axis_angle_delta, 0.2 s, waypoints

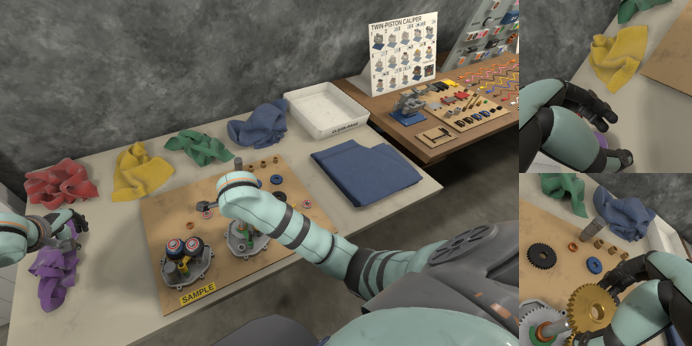R 415 -193 143, 0 0 -100, 80 -60 0, 48, tips 13 8 105, 20 69 106, 5 70 105. L 508 178 160, 0 0 -100, -96 28 0, 30, tips 13 -18 105, 20 -60 106, 6 -60 105. Base. Camera 77 -39 689, 57 -33 -75, -49 -87 1

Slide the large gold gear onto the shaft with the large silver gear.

right position: -0.4 0.9 -0.7; gripper: 3.4; thumb: 0.0 1.3 -0.1; index: -0.1 -0.7 0.0; middle: 0.0 -0.7 -0.1
left position: 0.0 0.0 0.0; gripper: 3.0; thumb: 0.0 0.0 0.0; index: 0.0 0.0 0.0; middle: 0.0 0.0 0.0
base: 0.0 0.0 0.0
